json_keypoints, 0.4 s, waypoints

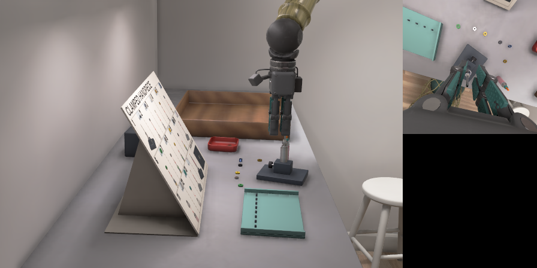R 604 -319 140, 0 0 -100, -24 -97 1, 23. Camera 1080 919 497, -21 -94 -28, -98 21 2
{"arm": {"points": [604.7, -318.9, 259.9, 609.5, -298.7, 139.8, 599.3, -340.2, 140.0]}}

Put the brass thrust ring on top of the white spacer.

{"arm": {"points": [607.9, -341.4, 297.8, 613.3, -321.7, 177.6, 601.7, -362.9, 178.0]}}
